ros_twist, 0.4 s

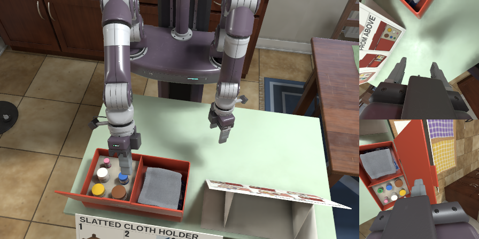R 616 -77 346, 47 11 -88, 88 -8 46, 0. L 341 189 180, 10 -1 -99, -88 -47 -9, 65. Base. Camera 999 98 1155, -58 -5 -81, -12 99 3

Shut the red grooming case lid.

right_twist: {linear: {x: 0.208, y: -0.037, z: 0.027}, angular: {x: -0.02, y: -0.41, z: -0.01}}
right_gripper: {position: 0.000}
left_twist: {linear: {x: 0.000, y: 0.000, z: 0.000}, angular: {x: 0.00, y: 0.00, z: 0.00}}
left_gripper: {position: 0.065}
cmd_vel: {linear: {x: 0.000, y: 0.000}, angular: {z: 0.000}}
